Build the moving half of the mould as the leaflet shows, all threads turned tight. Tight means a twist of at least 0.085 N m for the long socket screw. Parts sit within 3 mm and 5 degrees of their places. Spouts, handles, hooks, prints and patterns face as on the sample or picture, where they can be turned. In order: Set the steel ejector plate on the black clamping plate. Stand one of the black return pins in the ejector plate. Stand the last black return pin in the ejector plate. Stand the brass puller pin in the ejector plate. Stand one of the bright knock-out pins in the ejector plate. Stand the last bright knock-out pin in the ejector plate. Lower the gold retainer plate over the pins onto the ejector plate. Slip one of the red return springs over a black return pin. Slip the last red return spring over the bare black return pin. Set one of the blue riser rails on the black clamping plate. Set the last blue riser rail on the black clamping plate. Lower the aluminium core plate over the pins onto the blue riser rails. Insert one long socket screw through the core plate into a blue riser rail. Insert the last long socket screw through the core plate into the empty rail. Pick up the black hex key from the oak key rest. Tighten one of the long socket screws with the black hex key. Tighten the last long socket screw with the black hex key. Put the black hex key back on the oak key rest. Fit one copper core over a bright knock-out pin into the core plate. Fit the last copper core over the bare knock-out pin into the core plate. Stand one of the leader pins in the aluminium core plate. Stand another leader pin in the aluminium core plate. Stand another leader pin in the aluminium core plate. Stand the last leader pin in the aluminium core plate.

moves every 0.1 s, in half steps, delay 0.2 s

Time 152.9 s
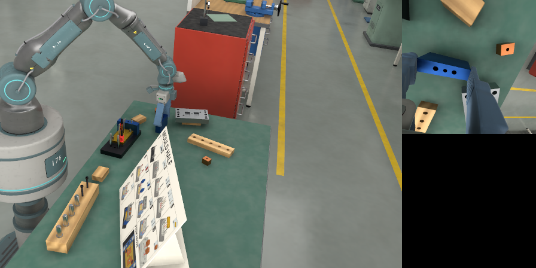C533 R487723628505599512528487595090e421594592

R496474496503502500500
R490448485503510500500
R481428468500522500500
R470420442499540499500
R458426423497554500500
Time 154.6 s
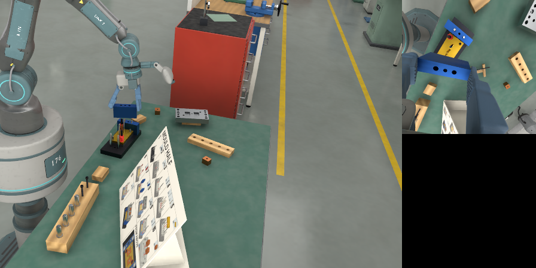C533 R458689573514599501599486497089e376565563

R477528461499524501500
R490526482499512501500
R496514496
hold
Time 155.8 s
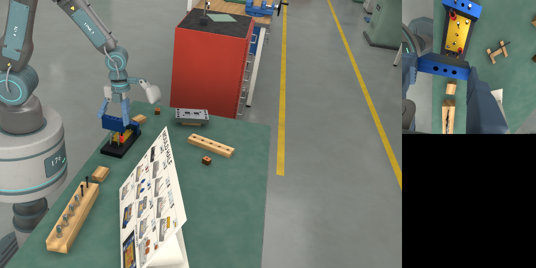C533 R453698561512599497596487474089e380566562

hold
hold
hold
hold
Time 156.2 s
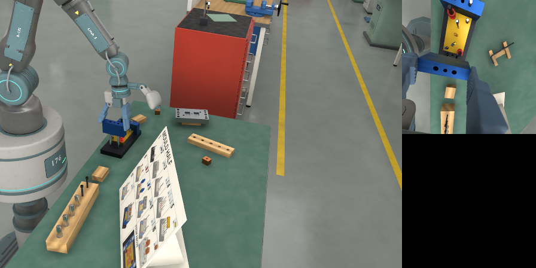C533 R453702561512599497596488474089e382567562

hold
R497498500
R497500500
R497502500
R497502500
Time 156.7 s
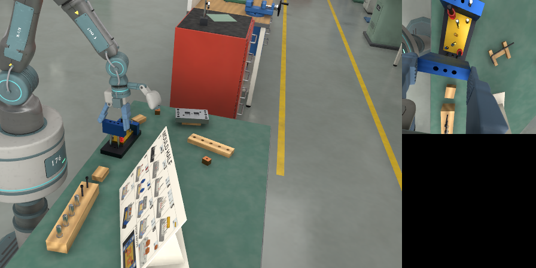C533 R453702561512599497596488473089e383567562

R497504500
R497506500
R499506499
R499504499
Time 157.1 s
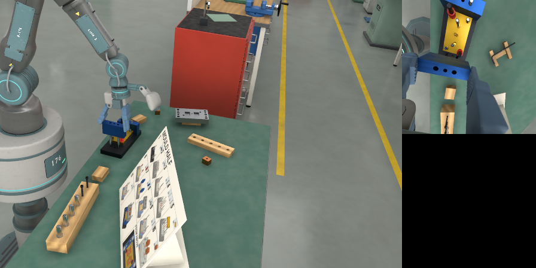C533 R453704561512599497596488473089e384567562

hold
R497498500
hold
hold
hold
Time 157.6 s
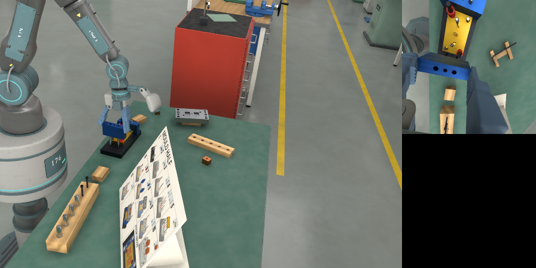C533 R453705561512599497596488473089e385568562

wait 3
R496508501
R496520501
R497530500
R497538500
R497544500
R497544500
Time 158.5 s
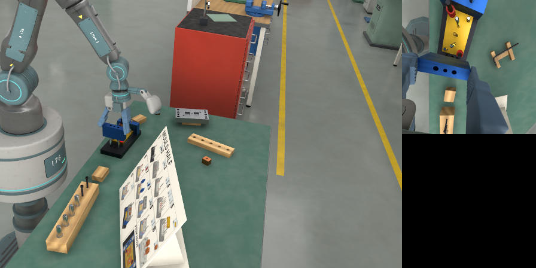C533 R453708561511599497596489474089e389569562

R497542500
R497540500
R497532500
R497524500
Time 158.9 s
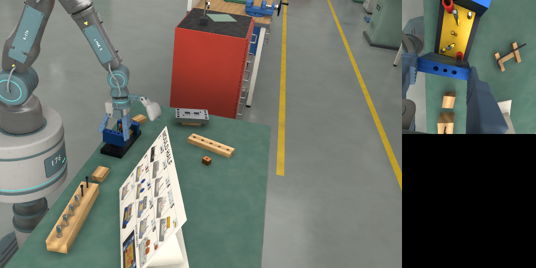C533 R453715561511599497596489473089e396572562

R497520500
R497520500
R497520500
R497520500
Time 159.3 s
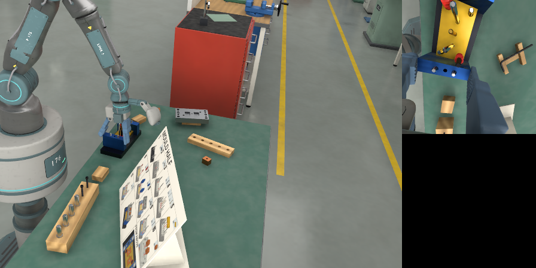C533 R453719561510599497596489474090e398573562

hold
hold
hold
hold
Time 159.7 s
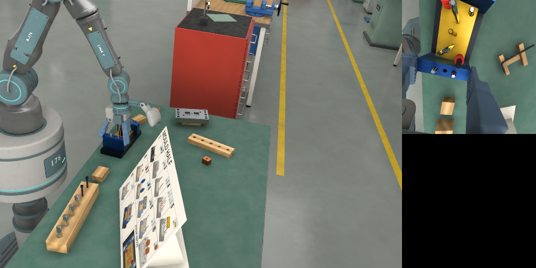C533 R453719561509600498596490474090e399573562

R499508499
R499502499497502494510
R499500499
hold
hold
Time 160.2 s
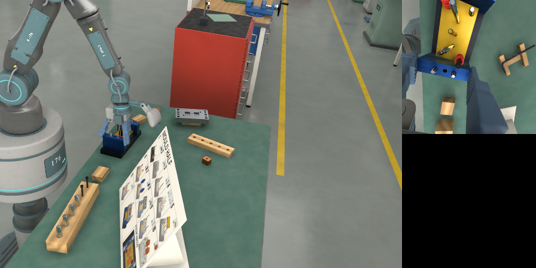C533 R453719561509600498596490473090e399573562

hold
hold
R499486499
R497468500499500496500
R503436506499496496500
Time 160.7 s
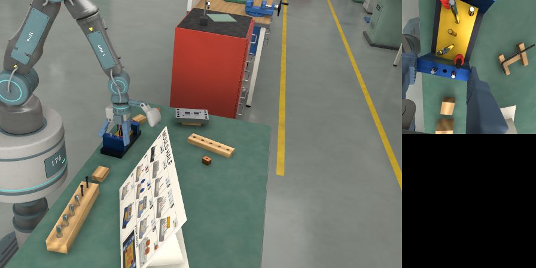C533 R453719561510599498596490473090e398573562

R510416515499490499500
R532418542500474497500
R552438570500456497500
R569470595500440497500
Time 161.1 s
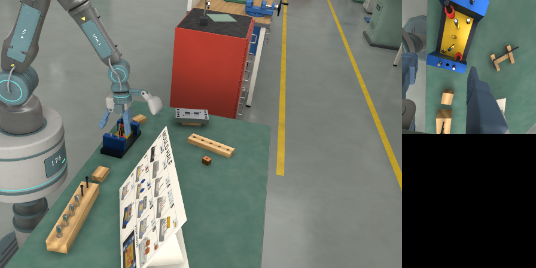C533 R455705565512599498597488481090e387568563

R579496608501432496500
R582514614501428496500
R583516615503428494500
R582516614504428496500
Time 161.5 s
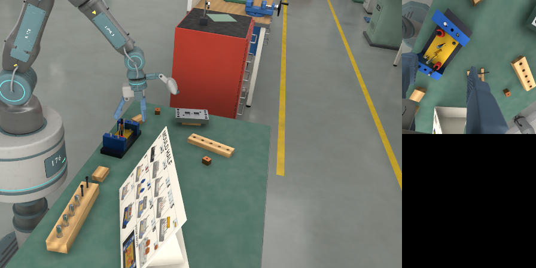C533 R471702585514599503596486526090e395572570

R582514614507428496500
R582516614507428496500
R582516614507428496500
R580516612506428497500
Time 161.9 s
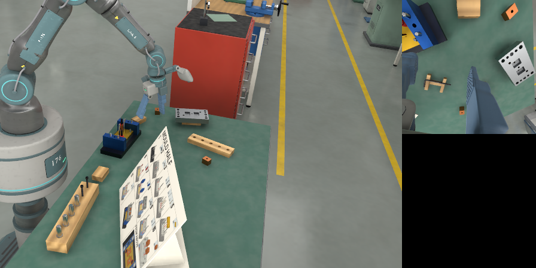C533 R487705608512599511571483568090e410581579

R580514612506428497500
R579514614507428496500
R578514609508428497500
R568514594507438499500
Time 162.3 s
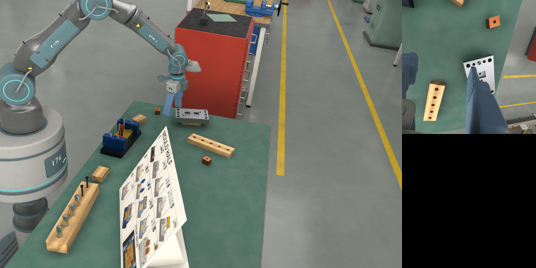C533 R504708631506598518529481594090e424596589

R553514574506452500500
R533518546504470499500
R516522521504484499500
R504516504
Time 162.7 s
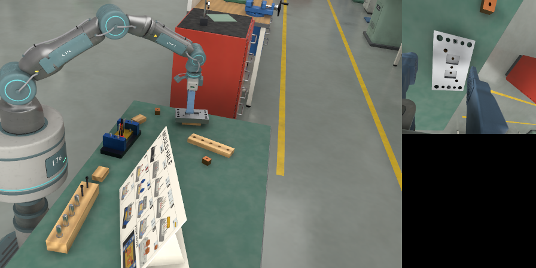C533 R515711648499598522495478598090e435614597

hold
hold
hold
hold
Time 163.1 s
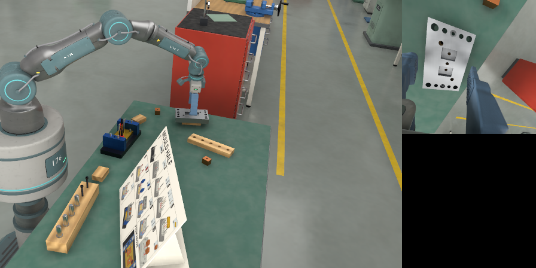C533 R516714648499597523493477597090e436616598

hold
R497496497
hold
hold
R499496499
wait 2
R497510497
R499524499
R499534499
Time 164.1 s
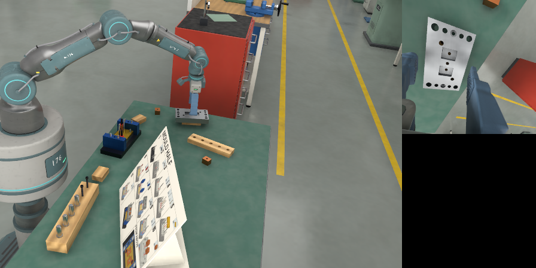C533 R516714648499597523493477597090e436616598

R499530499497500500500
R496520499494500500500
R497510500493500499500
R497506500493500499500
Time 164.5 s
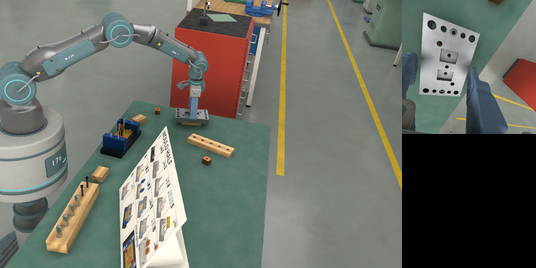C533 R516720648498598522493478597090e438620599

R496506499493500499500
R497506500493500499500
R499506499493500499500
R499506499493500499500
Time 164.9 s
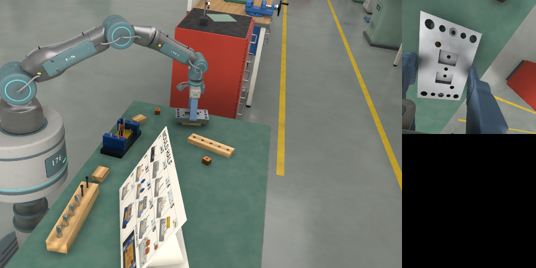C533 R516722648499599517493483598090e438621601

R497506497493500499500
R496506499494500500500
R497504500494500500500
R497502500
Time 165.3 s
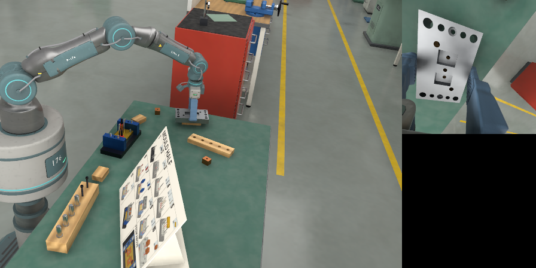C533 R516724648500599512493488599090e438623602

hold
R497500500
R497500500501500499490
R497500500501500499490
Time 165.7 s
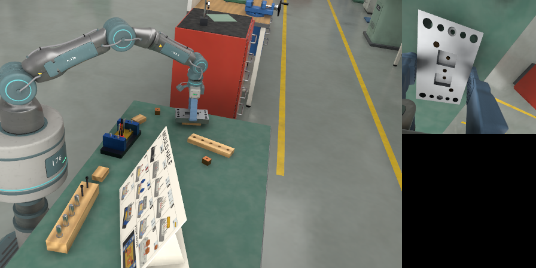C533 R516725648499600509493491599090e438624603

R497500500503500500490
hold
hold
hold
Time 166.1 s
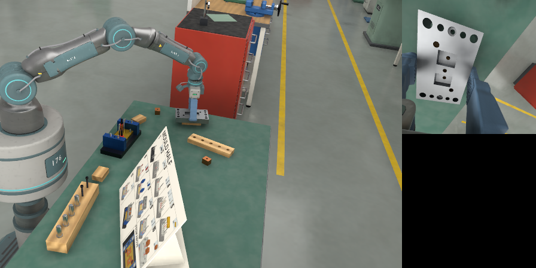C533 R516725648500600509493491599090e438624603

R496492499
R493484496501498501500
R480478486501492501500
R464472474500486500500
R443464455499478499500
R427456443497472500500
